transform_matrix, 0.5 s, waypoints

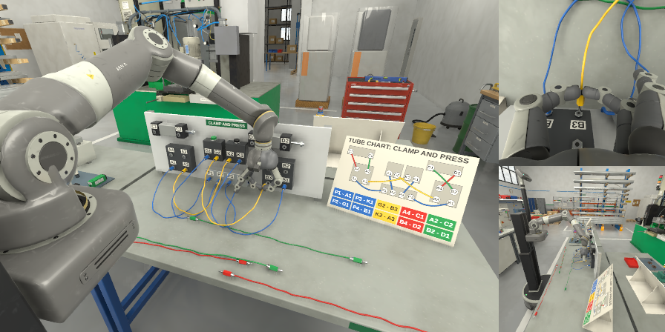R 638 -252 878, -1 0 -100, 12 99 0, 1, tips 0 -14 158, 30 98 175, 0 11 161, -30 104 173. Base. Camera -166 -378 1392, 87 19 -45, 21 -98 -2
matrix: -0.992 0.123 -0.010 0.638 0.123 0.992 -0.002 -0.252 0.010 -0.003 -1.000 0.878; gripper: 0.001; thumb: 0.000 -0.014 0.158; index: 0.030 0.098 0.175; middle: 0.000 0.011 0.161; ring: -0.030 0.104 0.173
base: 0.000 0.000 0.000

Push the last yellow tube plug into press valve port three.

matrix: -0.992 0.129 -0.001 0.648 0.129 0.992 -0.004 -0.254 0.000 -0.004 -1.000 0.863; gripper: 0.000; thumb: 0.000 -0.001 0.150; index: 0.030 0.096 0.176; middle: 0.000 -0.012 0.145; ring: -0.030 0.109 0.170
